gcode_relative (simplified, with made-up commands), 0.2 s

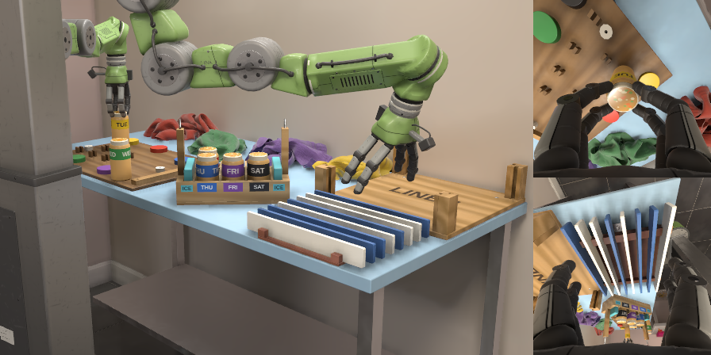R 291 -606 157, 11 33 -94, -95 31 0, 126, tips 18 -74 147, 18 74 147, -18 74 147, -18 -74 147. L 602 458 130, 0 0 -100, 83 55 0, 25, tips 19 21 146, 18 -20 145, -18 -20 146, -18 23 146. Base. Camera -930 -1179 532, 79 55 -27, 57 -82 0

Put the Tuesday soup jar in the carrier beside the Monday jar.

T1 G91 G1 X0.2 Y0.4 Z0.2
T2 G91 G1 X-2.4 Y-16.2 Z17.4 A0.0 B0.0 C0.0 S10.6
